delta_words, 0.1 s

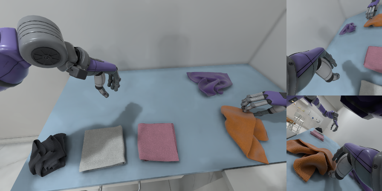R 447 410 303, -46 88 11, -86 -47 19, 36, tips 15 21 124, 21 72 125, 4 73 125, -13 73 122. L -113 289 303, 0 100 0, -57 0 -82, 24, tips 15 -28 125, 21 -66 126, 4 -67 125, -13 -67 121. Base. Head -6 46. Camera 1271, 0 72 70, 100 0 0

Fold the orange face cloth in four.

R down 2 tipnear 1 ccw 1 close 3t500503500i500498500m500498500r500496500 L right 0 close 1t500500500i500500500m500501500 B500500500 E500500
